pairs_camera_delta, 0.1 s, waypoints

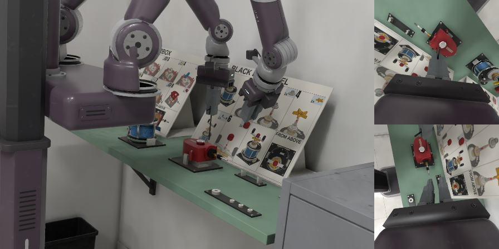R 160 -26 1499, -23 61 75, 83 -27 48, 16. L 70 -40 1627, -9 97 24, -89 -18 41, 2. Base. Camera 511, 8 -97 -24

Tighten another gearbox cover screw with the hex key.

R: position x=+0 y=+0 z=+0 | L: position x=+4 y=-1 z=+3 rotation rx=+1.4 ry=-15.7 rz=-3.9 grip=-2 | base forward=+1 left=+0 turn_left=+0.0
